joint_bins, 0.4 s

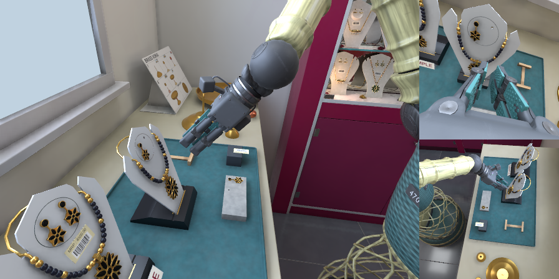R joints 149 16 42 121 -94 -44 99, 708 -3 191, 64 0 -77, 0 -100 -1, 18. Torso joints 494. Base. Camera 624 441 457, 9 -86 -50, -99 -13 4

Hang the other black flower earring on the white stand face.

112 151 131 127 191 113 65 41 128 128 128 128
